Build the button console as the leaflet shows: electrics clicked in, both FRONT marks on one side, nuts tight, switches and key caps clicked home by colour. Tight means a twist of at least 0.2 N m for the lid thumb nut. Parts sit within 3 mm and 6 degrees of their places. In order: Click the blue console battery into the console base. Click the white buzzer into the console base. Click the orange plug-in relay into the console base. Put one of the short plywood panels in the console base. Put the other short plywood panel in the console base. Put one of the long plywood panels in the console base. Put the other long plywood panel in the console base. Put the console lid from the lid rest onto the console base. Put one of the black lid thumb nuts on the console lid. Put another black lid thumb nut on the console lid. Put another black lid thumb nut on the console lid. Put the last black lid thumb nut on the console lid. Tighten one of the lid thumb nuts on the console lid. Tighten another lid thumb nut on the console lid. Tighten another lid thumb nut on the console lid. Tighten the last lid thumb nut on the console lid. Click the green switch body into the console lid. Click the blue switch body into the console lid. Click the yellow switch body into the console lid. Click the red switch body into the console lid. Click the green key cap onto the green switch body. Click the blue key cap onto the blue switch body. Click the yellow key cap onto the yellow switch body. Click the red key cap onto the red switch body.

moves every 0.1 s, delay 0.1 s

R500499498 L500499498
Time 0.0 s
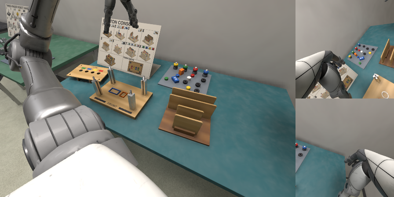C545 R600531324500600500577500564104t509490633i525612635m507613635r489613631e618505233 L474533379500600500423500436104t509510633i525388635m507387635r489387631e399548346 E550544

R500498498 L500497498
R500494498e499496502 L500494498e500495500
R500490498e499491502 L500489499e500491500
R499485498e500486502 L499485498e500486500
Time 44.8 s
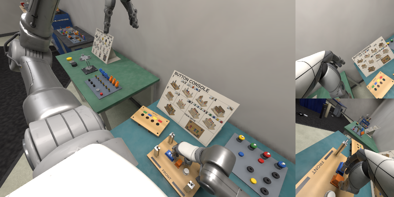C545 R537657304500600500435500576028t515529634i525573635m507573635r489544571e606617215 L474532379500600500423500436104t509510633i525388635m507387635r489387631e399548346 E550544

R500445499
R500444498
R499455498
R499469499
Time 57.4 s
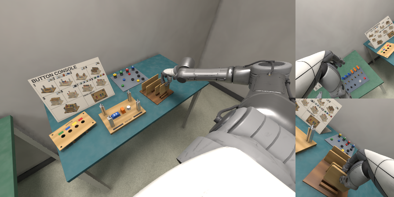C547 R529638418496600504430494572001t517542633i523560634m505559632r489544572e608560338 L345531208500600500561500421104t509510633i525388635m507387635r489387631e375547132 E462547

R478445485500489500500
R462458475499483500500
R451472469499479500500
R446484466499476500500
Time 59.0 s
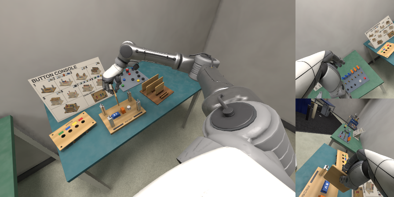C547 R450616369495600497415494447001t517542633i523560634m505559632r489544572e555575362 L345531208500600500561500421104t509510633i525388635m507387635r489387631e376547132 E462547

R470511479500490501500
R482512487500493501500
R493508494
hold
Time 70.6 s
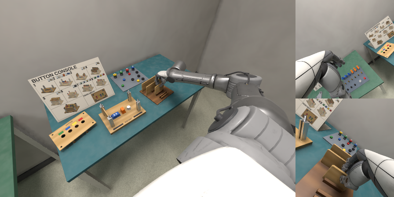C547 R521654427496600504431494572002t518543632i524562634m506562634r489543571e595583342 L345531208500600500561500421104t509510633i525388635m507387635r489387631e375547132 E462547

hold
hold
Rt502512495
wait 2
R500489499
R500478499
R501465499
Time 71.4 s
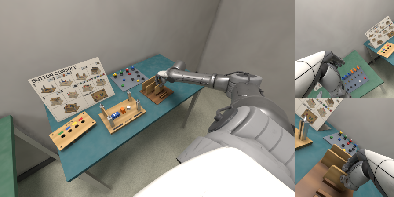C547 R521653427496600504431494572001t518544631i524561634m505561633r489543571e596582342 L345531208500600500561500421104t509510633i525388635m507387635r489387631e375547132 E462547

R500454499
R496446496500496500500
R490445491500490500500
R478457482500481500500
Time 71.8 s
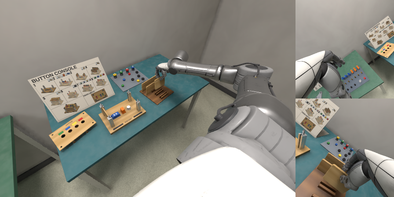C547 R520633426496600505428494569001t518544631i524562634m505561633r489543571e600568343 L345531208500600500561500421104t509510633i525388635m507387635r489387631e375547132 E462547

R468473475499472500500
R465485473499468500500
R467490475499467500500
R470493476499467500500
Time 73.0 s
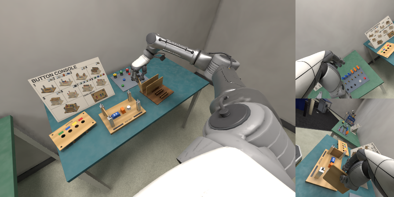C547 R481619396495600498415495447001t518544631i524562634m505561633r489543571e568573359 L345531208500600500561500421104t509510633i525388635m507387635r489387631e375547132 E462547

R480505483500485500500
R490503490500493500500
hold
hold
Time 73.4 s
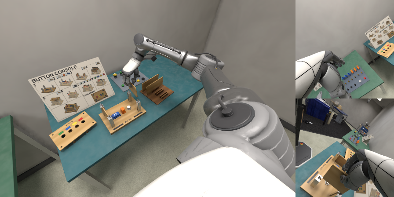C547 R474621391496600497427495432001t518544631i524562634m505561633r489543571e562574361 L346531208500600500561500421104t509510633i525388635m507387635r489387631e376547132 E462547

hold
hold
hold
R505500500498499506500
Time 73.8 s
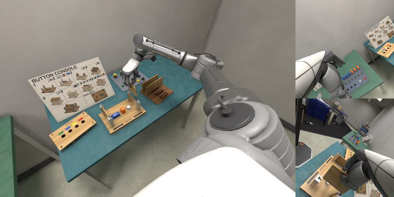C547 R474621391496600497427494432001t518544631i524562634m505561633r489543571e562574361 L345531208500600500561500421104t509510633i525388635m507387635r489387631e375547132 E462547

R509500500497499511500
R508500501497499509500
R504500500
R501502499
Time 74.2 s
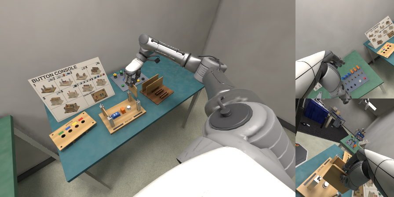C547 R475621391485599493429484432001t518544631i524562634m505561633r489543571e565576359 L345531208500600500561500421104t509510633i525388635m507387635r489387631e375547132 E462547

R500504499
R500505499
R501504499
R502503499
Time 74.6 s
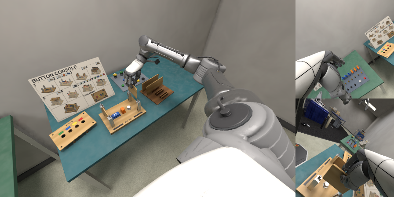C547 R476623391485599493429484432001t518544631i524562634m505561633r489543571e565578359 L345531208500600500561500421104t509510633i525388635m507387635r489387631e376547132 E462547

R503502498
R502504498
R501507499
R500508500
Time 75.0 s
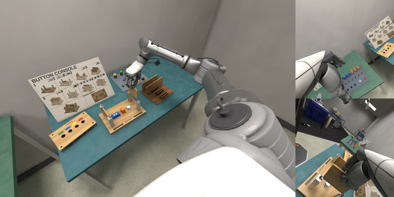C547 R476625390485599493429484432001t518544631i524562634m505561633r489543571e565578359 L345531208500600500561500421104t509510633i525388635m507387635r489387631e375547132 E462547

R500506500
hold
R501500500
hold
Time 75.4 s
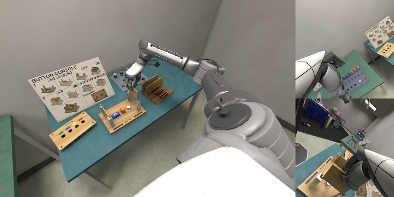C547 R476627391485599493429484432001t518544631i524562634m505561633r489543571e565580358 L345531208500600500561500421104t509510633i525388635m507387635r489387631e375547132 E462547

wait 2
R501500499
R501501499
R501503499
R501504499
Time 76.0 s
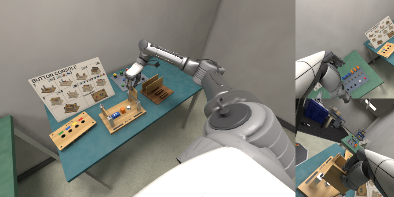C547 R476628391485599493429484432001t518544631i524562634m505561633r489543571e565580358 L345531208500600500561500421104t509510633i525388635m507387635r489387631e375547132 E462547

R502503499
R502502498
R502502498
R502503499
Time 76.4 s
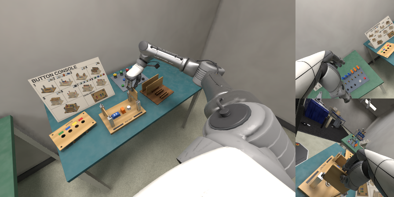C547 R476630390485599493429484432001t518544631i524562634m505561633r489543571e565581358 L345531208500600500561500421104t509510633i525388635m507387635r489387631e375547132 E462547

R501504500
R501505499
R501505499
R501503500
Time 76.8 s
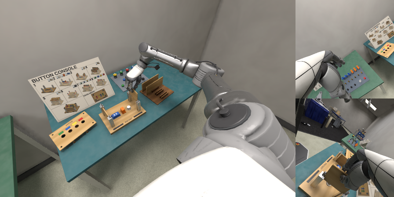C547 R476632390485599493429484432001t518544631i524562634m505561633r489543571e565582357 L345531208500600500561500421104t509510633i525388635m507387635r489387631e376547132 E462547

R501501500
hold
hold
R499506501498501499500
R498513502496501498500
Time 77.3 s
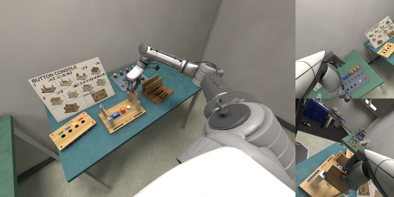C547 R476632390485599493429484432001t518544631i524562634m505561633r489543571e564582357 L345531208500600500561500421104t509510633i525388635m507387635r489387631e375547132 E462547

R498522502
R500529501499500499500
R502533499
R502530499
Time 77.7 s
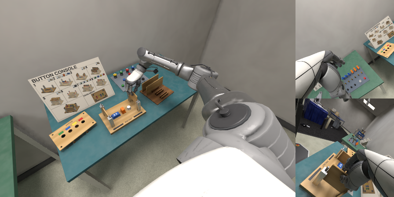C547 R475641391487599489428483433001t518544631i524562634m505561633r489543571e559586357 L345531208500600500561500421104t509510633i525388635m507387635r489387631e376547132 E462547

R501521499e493507498
R501512499
R501505499
hold
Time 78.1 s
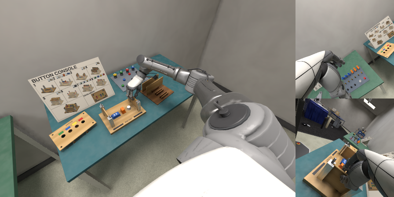C547 R475651391487599489428483433001t518544631i524562634m505561633r489543571e557590356 L346531208500600500561500421104t509510633i525388635m507387635r489387631e376547132 E462547

hold
Rt501506498i500497499m500497499
R501499499t500501500i500499500m500499500
Rt500499500i500501500m500501500
hold
Rt500499500i500501500m500501500
R501497499i500502500m500502500
R501490499t499495500i500505500m500505500
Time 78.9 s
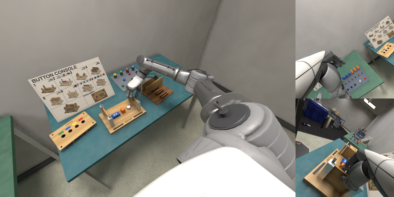C547 R475651391488599489428483433005t517542632i524563635m505562633r489543571e557590356 L345531208500600500561500421104t509510633i525388635m507387635r489387631e376547132 E462547

R502482501500501500500t498487501i501510500m500510501
R508474508500507500500t497485502i501511501m501512502
R515471516501514499500i501508501
R523478524501522499500t499494501m501505501
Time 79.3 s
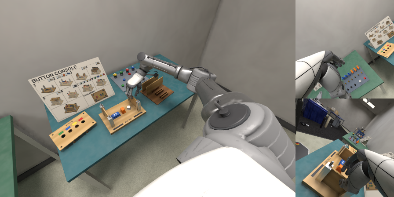C547 R476645392487599490425484436025t515531633i524573635m505572634r489543571e560587356 L346531208500600500561500421104t509510633i525388635m507387635r489387631e376547132 E462547

R527487529501528499500i501502500
R527493530501531499500e533489493
R525495528501532498500t500499500
R524497527501532498500
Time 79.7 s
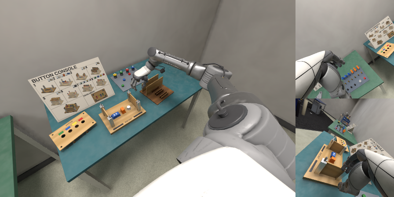C547 R486638404487599496406487467036t514525634i525577635m506577635r489543571e574582354 L345531208500600500561500421104t509510633i525388635m507387635r489387631e375547132 E462547

R523498526500531499500
R523499526500531499500
R523499526501532498500
R524500527501532498500
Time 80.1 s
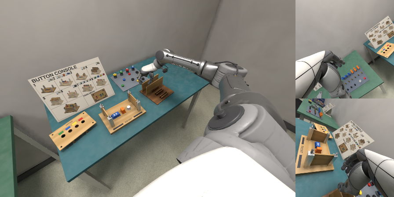C547 R497637417490600501402490518036t514525634i526577635m506577635r489543571e586577350 L345531208500600500561500421104t509510633i525388635m507387635r489387631e375547132 E462547

R525500528500531498500
R526502530500530498500
R526504531500527498500
R522507525500521499500
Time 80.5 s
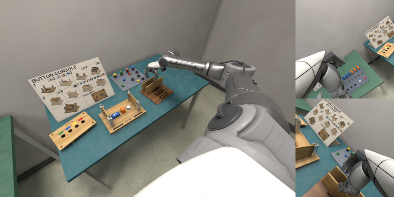C547 R506637428494600503416493554036t514525634i526577635m506577635r489543571e589576349 L345531208500600500561500421104t509510633i525388635m507387635r489387631e375547132 E462547

R516509518500514499500
R509507509501507499500
hold
hold
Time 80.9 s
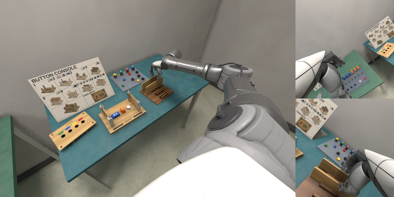C547 R512640436496600503430495571036t514525634i526577635m506577635r489543571e587578349 L345531208500600500561500421104t509510633i525388635m507387635r489387631e375547132 E462547

hold
R500503499500501500500t500503500i500496500m500496500
R500508500t501506500i500493500m500493500
R501515500t502509500i500490500m500490500
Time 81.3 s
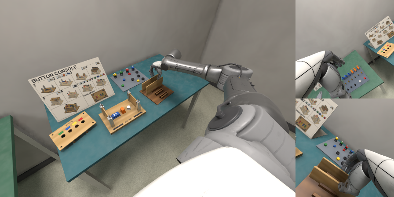C547 R512641436496600504430494571035t514525634i526576635m506576635r489543571e587579349 L345531208500600500561500421104t509510633i525388635m507387635r489387631e375547132 E462547

R501519500t501509500i500495500m500495500
R500521499t500503500i500494500m500495500
R500520499t500502500
R500516499i500498500
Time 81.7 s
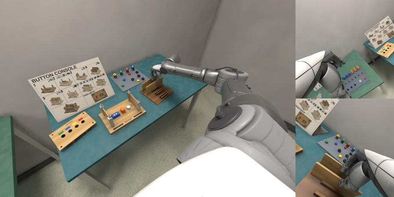C547 R512650436496600504430495572016t516534634i526566636m506566636r489543571e585584348 L345531208500600500561500421104t509510633i525388635m507387635r489387631e375547132 E462547

R501511499t500506499i499497499m500497499r500500498
R501505499t500501500i500499500m501500500r499500500
Rt500502499i500498499m500498499r500500501
Rt500499500i500501500m500501500r500500501
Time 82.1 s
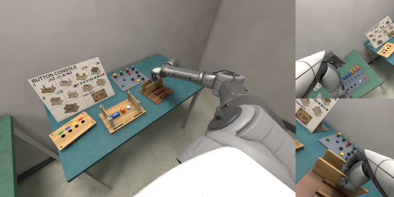C547 R512654436496600504430494572011t516537634i525564635m507564635r489543571e584586348 L345531208500600500561500421104t509510633i525388635m507387635r489387631e375547132 E462547

Ri500501500
Rt500499501
hold
Rt500503501i500496500m500496500
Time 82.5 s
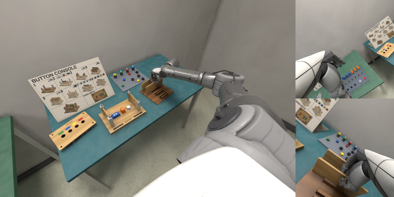C547 R512654436496600504430494572012t516536634i525564635m507565635r489543571e584586348 L345531208500600500561500421104t509510633i525388635m507387635r489387631e375547132 E462547

Rt503515495i499494498m499494497
Rt503515495i498494498m499494497
Rt503515495i498494498m499494497
Rt503514494i498494498m499494497
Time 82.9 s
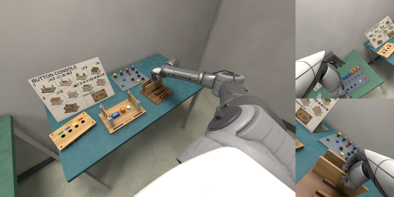C547 R512654436496600504430494572002t517543633i524561634m506561634r489543571e584586348 L345531208500600500561500421104t509510633i525388635m507387635r489387631e375547132 E462547

Rt503514494
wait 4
R501488499
R501476499
R500462499e507479505
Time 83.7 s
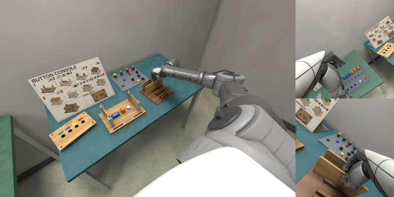C547 R513653436496600504430495572001t518544632i523561635m505561633r489543571e584585348 L345531208500600500561500421104t509510633i525388635m507387635r489387631e375547132 E462547

R500451499e509472505
R498440497e510468505
R495437490e510469504
R484446475e511475500
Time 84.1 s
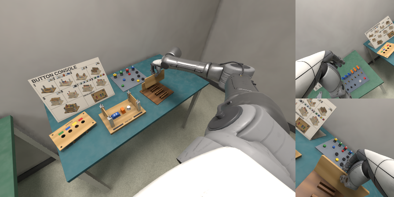C547 R512631435496600505431494572001t518544632i523562635m505560633r489543571e590572349 L345531208500600500561500421104t509510633i525388635m507387635r489387631e375547132 E462547

R472459460500501500500
R465475449
R462485444
R461493443499500500500
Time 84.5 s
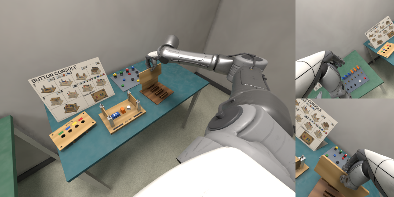C547 R500616419496600505431494573001t518544632i523562635m505560633r489543571e593568348 L345531208500600500561500421104t509510633i525388635m507387635r489387631e375547132 E462547

R461497443
R460499443
R460501442499500500500
R460502442499501500500
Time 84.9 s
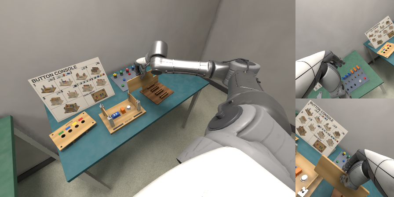C547 R483615395497600505432494573001t518544632i523562635m505560633r489543571e587577350 L345531208500600500561500421104t509510633i525388635m507387635r489387631e375547132 E462547

R462503444
R465505448
R470508455e466524504
R478511467e473519502
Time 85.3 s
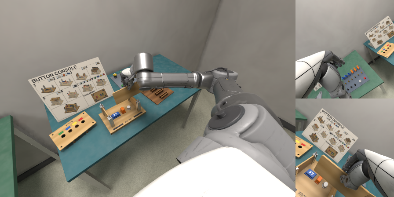C547 R468617373497600505433494574001t518544632i523562635m505560633r489543571e573588352 L345531208500600500561500421104t509510633i525388635m507387635r489387631e375547132 E462547

R487513479e483515499
R494509490
hold
hold
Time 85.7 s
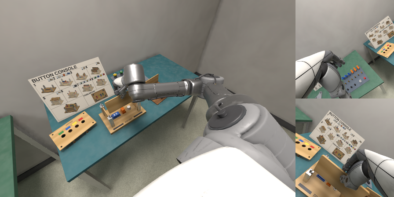C547 R462621365497600504433494574001t518544632i523562635m505560633r489543571e568592352 L345531208500600500561500421104t509510633i525388635m507387635r489387631e376547132 E462547

hold
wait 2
R502500501
hold
hold
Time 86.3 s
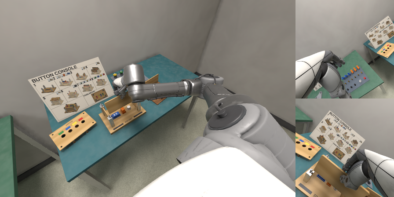C547 R463621366497600504432495573001t518544632i523562635m505560633r489543571e569592352 L345531208500600500561500421104t509510633i525388635m507387635r489387631e376547132 E462547

R502499499
hold
R502499499501500501500
R504498497505498503500
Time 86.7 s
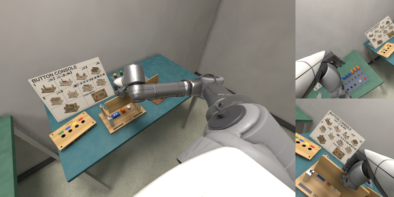C547 R463621365497600504432495573001t518544632i523562635m505560633r489543571e569592352 L345531208500600500561500421104t509510633i525388635m507387635r489387631e375547132 E462547

R507498494509496505500
R507498495507497504500
R503499497503499502500
R501501499
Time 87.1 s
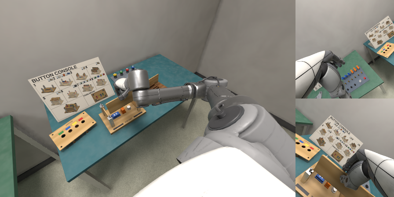C547 R464621364492599513430485570001t518544632i523562635m505560633r489543571e573594349 L345531208500600500561500421104t509510633i525388635m507387635r489387631e375547132 E462547

R500504500
R501504500
R501504500
R501505499
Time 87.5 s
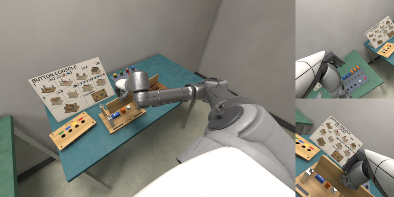C547 R464622364491599513430484570001t518544632i523562635m505560633r489543571e573595348 L345531208500600500561500421104t509510633i525388635m507387635r489387631e376547132 E462547

R500506498
R500506498
R501505499
R502505500
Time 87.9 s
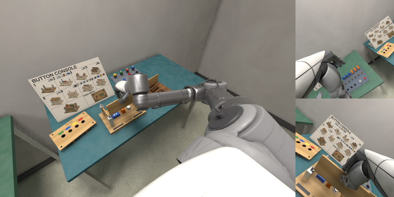C547 R463625364491599513430484570001t518544632i523562635m505560633r489543571e573597348 L345531208500600500561500421104t509510633i525388635m507387635r489387631e375547132 E462547

R503504501
hold
R502500500
hold
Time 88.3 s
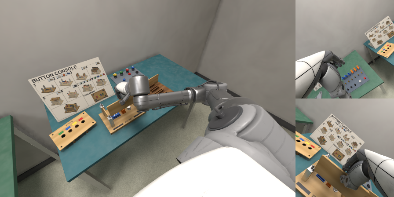C547 R464626364491599513430484570001t518544632i523562635m505560633r489543571e574597347 L345531208500600500561500421104t509510633i525388635m507387635r489387631e375547132 E462547

hold
R501500500
R501501500500500501500
R501502501500499502500
R502503501
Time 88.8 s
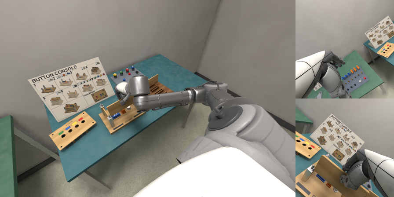C547 R464627364490599513430484570001t518544632i523562635m505560633r489543571e574598347 L345531208500600500561500421104t509510633i525388635m507387635r489387631e375547132 E462547

R502504500
R500505499
R499505498
R499505498
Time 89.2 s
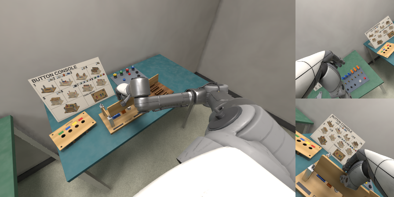C547 R463629364489599513430483569001t518544632i523562635m505560633r489543571e575599346 L345531208500600500561500421104t509510633i525388635m507387635r489387631e375547132 E462547

R501504499
R502504500
R502505500
R501505500
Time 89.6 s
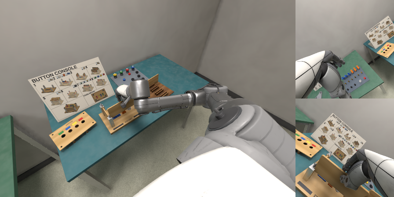C547 R463631364489599513430483569001t518544632i523562635m505560633r489543571e574600345 L345531208500600500561500421104t509510633i525388635m507387635r489387631e375547132 E462547

R501504500
hold
hold
hold
